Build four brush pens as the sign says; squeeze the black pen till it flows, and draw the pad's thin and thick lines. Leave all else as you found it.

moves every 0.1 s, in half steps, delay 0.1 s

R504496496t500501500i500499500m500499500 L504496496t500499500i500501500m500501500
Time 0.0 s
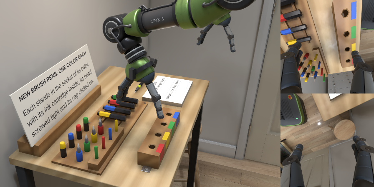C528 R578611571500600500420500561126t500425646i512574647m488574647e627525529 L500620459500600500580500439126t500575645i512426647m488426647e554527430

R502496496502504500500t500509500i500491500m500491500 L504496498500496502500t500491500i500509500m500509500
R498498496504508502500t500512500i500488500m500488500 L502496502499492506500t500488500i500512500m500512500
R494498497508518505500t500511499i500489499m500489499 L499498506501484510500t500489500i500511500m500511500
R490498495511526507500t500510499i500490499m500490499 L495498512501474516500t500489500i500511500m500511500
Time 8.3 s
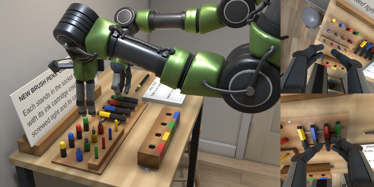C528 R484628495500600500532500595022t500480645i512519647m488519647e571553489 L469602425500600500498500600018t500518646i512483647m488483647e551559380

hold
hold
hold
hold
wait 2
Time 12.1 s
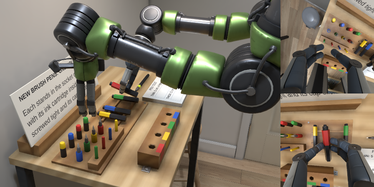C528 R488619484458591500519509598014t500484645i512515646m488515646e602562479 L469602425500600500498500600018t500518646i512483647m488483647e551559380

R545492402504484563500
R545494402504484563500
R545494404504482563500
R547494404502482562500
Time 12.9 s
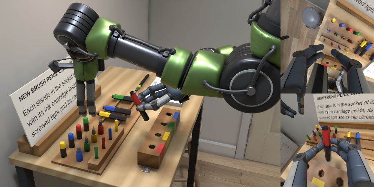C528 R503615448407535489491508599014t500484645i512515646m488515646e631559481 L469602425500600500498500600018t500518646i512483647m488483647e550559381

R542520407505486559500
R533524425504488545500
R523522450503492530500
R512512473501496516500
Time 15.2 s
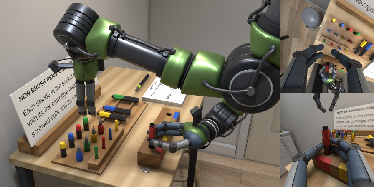C528 R510629430402500482482500598014t500484645i512515646m488515646e611562479 L469602425500600500498500600018t500518646i512483647m488483647e550559380

hold
hold
R502500498t500504499i500496499m500497499
R502502498t500501500i500501500m500501500
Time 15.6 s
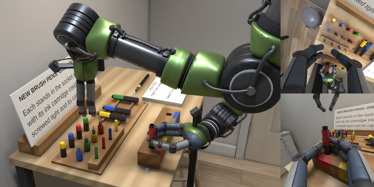C528 R510629430402500482482500598014t500483645i512515646m488515646e611562479 L469602425500600500498500600018t500518646i512483647m488483647e550559380

Rt500499500i500502500m500502500
R502498500t500497500i500503500m500503500
R502496500i500503500
R502492500i500502500m500502500
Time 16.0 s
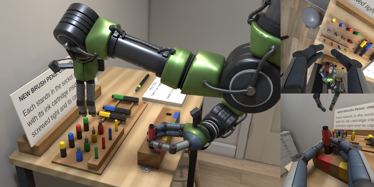C528 R510630430402500482482500598019t500481645i512517646m488517646e611562479 L469602425500600500498500600018t500518646i512483647m488483647e550559380

R502480500t500499500i500502500m500502500
R502462500t500499500m500502500
R502432500t500499500
R502406502500500498500t500501500m500499500
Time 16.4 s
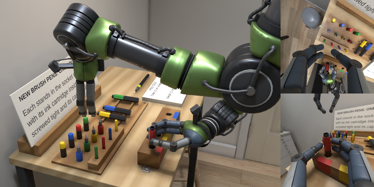C528 R510625430402500482482500598023t500480645i512520646m488520646e617562481 L469602425500600500498500600018t500518646i512483647m488483647e550559380

R491410515499504484500t500501500i500499500m500499500
R477432534497508466500
R463468549496512451500
R459496557495516445500
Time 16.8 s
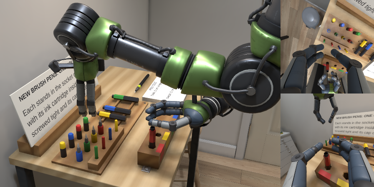C528 R508612432402510484484502599022t500480645i512519646m488519646e628560485 L469602425500600500498500600018t500518646i512483647m488483647e550559380

R454514560495516441500
R454520560495516439500
R454522562496516437500
R456524562496518437500
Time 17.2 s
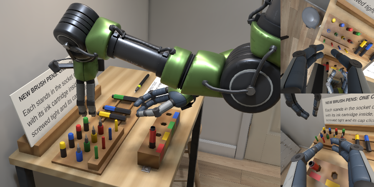C528 R499614444412547492496509599021t500480645i512519646m488519646e626560480 L469602425500600500498500600018t500518646i512483647m488483647e550559381

R454524562496518435500
R454524562496518435500
R454524564498518436500
R454524564498518438500
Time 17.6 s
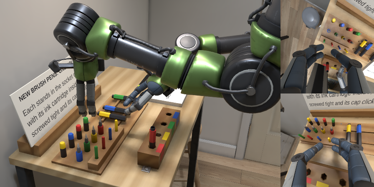C528 R491619456436577498510511599021t500480645i512519646m488519646e611562478 L469602425500600500498500600018t500518646i512483647m488483647e550559380

R454524562496516437500
R452524560496516437500
R452522560496516437500
R455520558497516442500
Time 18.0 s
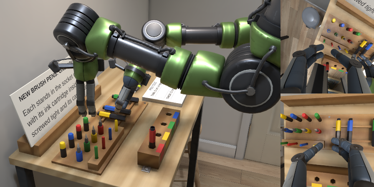C528 R483625467471596501524506597021t500480645i512519646m488519646e585559479 L469602425500600500498500600018t500518646i512483647m488483647e551559380

R466514547496512453500
R477510532497508468500
R490504517500504482500
R497500508501502492500
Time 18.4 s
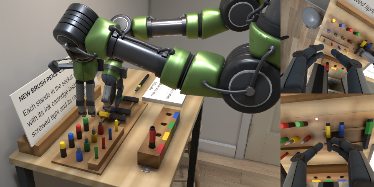C528 R477628475498600500532501595021t500480645i512519646m488519646e567552482 L469602425500600500498500600018t500518646i512483647m488483647e551559380

hold
hold
R502498498
hold
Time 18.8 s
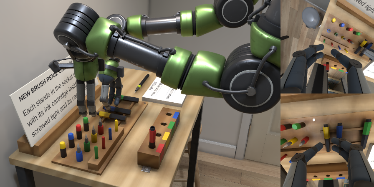C528 R477628476500600500532500595021t500480645i512519646m488519646e566552482 L469602425500600500498500600018t500518646i512483647m488483647e551559380

hold
hold
hold
R502514500
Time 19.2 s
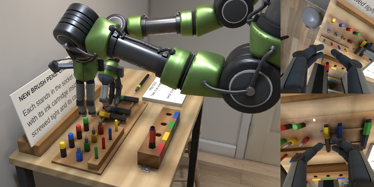C528 R477628476500600500532500595021t500480645i512519646m488519646e566552482 L469602425500600500498500600018t500518646i512483647m488483647e551559380

R502532500
R502544500
R502544500
R502534500
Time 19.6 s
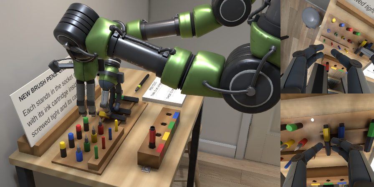C528 R477635476500600500532500595021t500480645i512519646m488519646e564550483 L469602425500600500498500600018t500518646i512483647m488483647e551559380

R502524498
R504512498
hold
hold
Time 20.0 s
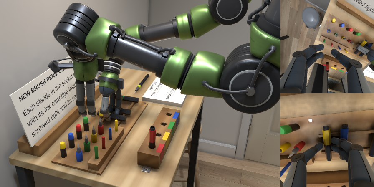C528 R477638475500600500532500595021t500480645i512519646m488519646e562549483 L469602425500600500498500600018t500518646i512483647m488483647e551559380

Rt500503500i500497500m500496500
R502500500t500504500i500496500
Rt500504500i500496500m500496500
Rt500499500i500501500m500501500
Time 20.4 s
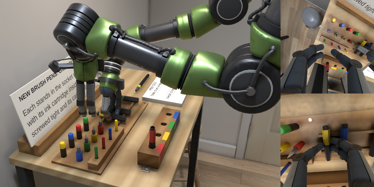C528 R477638476500600500532500595017t500483646i512516647m488516647e562549483 L469602425500600500498500600018t500518646i512483647m488483647e551559380

Rt500503499i500498499m500498499
Rt500507497i500495498m500495498
Rt500510497i500493498m500493498
Rt500508497m500493498
Rt500508497i500493498m500493498
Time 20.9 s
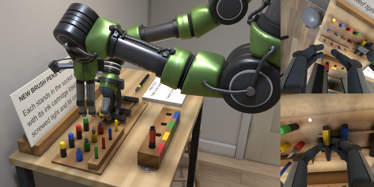C528 R477638475500600500532500595014t500484645i512516646m488516646e562549483 L469602425500600500498500600018t500518646i512483647m488483647e551559380

R502498500
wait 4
R502482500499500506500
R504462498501498512500
R508432497502494524500
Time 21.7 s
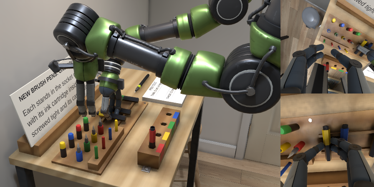C528 R476637476498600500532500595014t500484645i512516646m488515646e565551483 L469602425500600500498500600018t500518646i512483647m488483647e551559380

R517412491503492534500
R532414481502488546500
R545432470503486554500
R556458463505484561500
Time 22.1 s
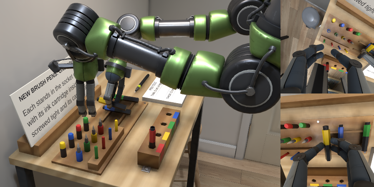C528 R479623473476597501526506596014t500484645i512516646m488515646e586559480 L469602425500600500498500600018t500518646i512483647m488483647e551559380

R560476457504484563500
R562486455504484563500
R562490453504484563500
R562494453505484561500
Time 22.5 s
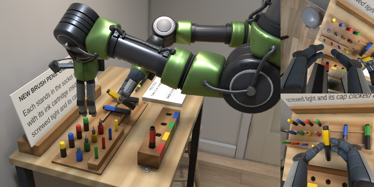C528 R489618466441581499513510599014t500484645i512516646m488515646e612562477 L469602425500600500498500600018t500518646i512483647m488483647e550559380

R562494455505484561500
R562494455504484563500
R562496455504484563500
R562498455504484563500
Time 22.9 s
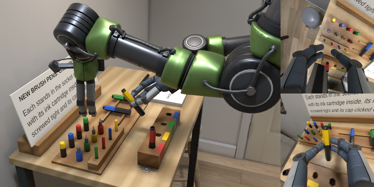C528 R499616457415553493498510599014t500485645i512516646m488515646e629560477 L469602425500600500498500600018t500518646i512483647m488483647e550559380

R560500455505484561500
R560508455505484561500
R558516457503486558500
R547522464502488546500
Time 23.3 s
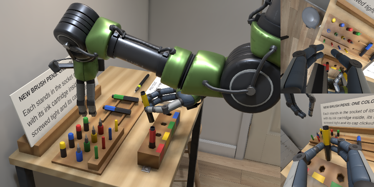C528 R510616449403519485486504599014t500485645i512516646m488515646e633559479 L469602425500600500498500600018t500518646i512483647m488483647e550559381

R534520475503492534500
R519514486
R509506493501498508500
hold
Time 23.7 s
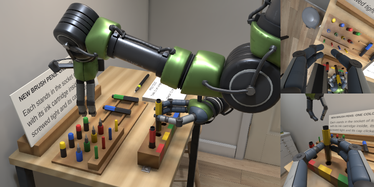C528 R515619444402500481481500598014t500485645i512516646m488515646e629560480 L469602425500600500498500600018t500518646i512483647m488483647e550559381

hold
hold
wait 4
R502504498500502500500
R502512498502504500500
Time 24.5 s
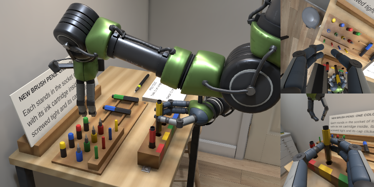C528 R515619444402500481481500598014t500485645i512516646m488515646e629560480 L469602425500600500498500600018t500518646i512483647m488483647e550559381

R502522498502504498500
R502528498
R502532498
R500532498
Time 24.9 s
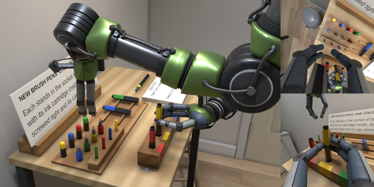C528 R515624444402501483483499598014t500485645i512516646m488515646e625560480 L469602425500600500498500600018t500518646i512483647m488483647e550559381

R502530500
R502524500
R502516500
hold
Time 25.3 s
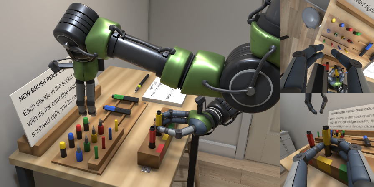C528 R515629444402501483483499598014t500485645i512516646m488515646e621561479 L469602425500600500498500600018t500518646i512483647m488483647e550559380

hold
hold
R502500500t500505498i500494498m500494498
Rt500502499i500498499m500498499
Rt500499500i500501500m500501500
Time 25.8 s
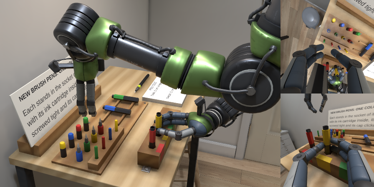C528 R515630444402501483483499598015t500484645i512516646m488515646e621561479 L469602425500600500498500600018t500518646i512483647m488483647e550559380

R502498498t500498500i500502500m500502500
Rt500497500i500504500m500504500
R502494498i500503500m500503500
R502480500t500498500i500502500
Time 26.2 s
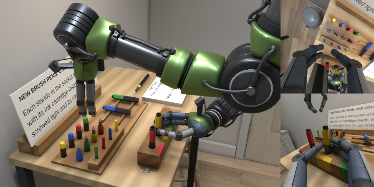C528 R515629444402501483483499598020t500481645i512519646m488518646e621561479 L469602425500600500498500600018t500518646i512483647m488483647e550559380

R502462500
R502430500t500498500m500501500
R502408502500502498500t500499500m500499500
R492410521499506484500t500503499i500498499m500497499
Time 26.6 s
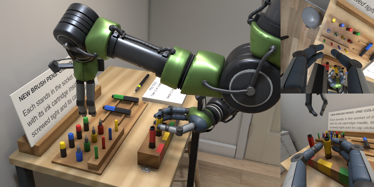C528 R515621444402502483483499598024t500479645i512520646m488520646e630559481 L469602425500600500498500600018t500518646i512483647m488483647e550559380

R480432544497508468500t500501500i500499500m500499500
R470466566496512453500t500502500i500498500m500498500
R463496575495516443500t500505499i500496499m500496499
R461516581493518439500t500501500i500499500m500499500
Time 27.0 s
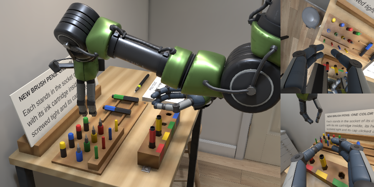C528 R511611452403522487488504599020t500481645i512518646m488518646e639557477 L469602425500600500498500600018t500518646i512483647m488483647e550559381

R461522581493518439500t500498501i500501501m500502501
R463524581494516437500m500503501
R463524581496516437500
R460524583496518437500i500501500
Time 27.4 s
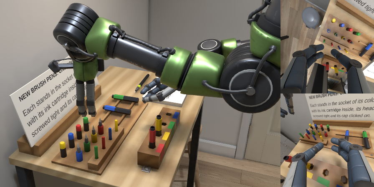C528 R504616467418556495500510600021t500481645i512518647m488518647e629560474 L469602425500600500498500600018t500518646i512483647m488483647e550559381

R460524583496518437500
R461524581496518437500
R461524581496516437500
R459524581496516437500
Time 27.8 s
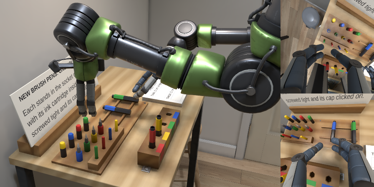C528 R497621482445583500515510598022t500480645i512519647m488519647e610562477 L469602425500600500498500600018t500518646i512483647m488483647e550559380

R459522581496516437500
R459522581495516439500
R461520575495516441500
R471514560496512453500
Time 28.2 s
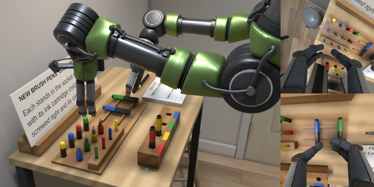C528 R490626497480598501527505596022t500480645i512519647m488519647e583558487 L469602425500600500498500600018t500518646i512483647m488483647e551559380

R480508540497508468500
R492504521499504484500
R499500506501502494500
hold
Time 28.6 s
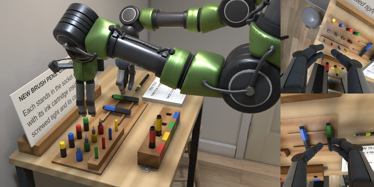C528 R487628504500600500532501595022t500480645i512519647m488519647e572553491 L469602425500600500498500600018t500518646i512483647m488483647e551559380

hold
hold
hold
hold
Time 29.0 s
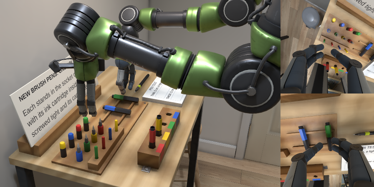C528 R487628504500600500532500595022t500480645i512519647m488519647e572553491 L469602425500600500498500600018t500518646i512483647m488483647e551559380

hold
R502498500
hold
hold
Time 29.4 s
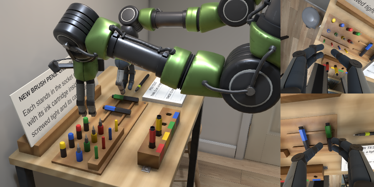C528 R487628504500600500532500595022t500480645i512519647m488519647e572553491 L469602425500600500498500600018t500518646i512483647m488483647e551559380

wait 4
R500498498
hold
hold
R502500500
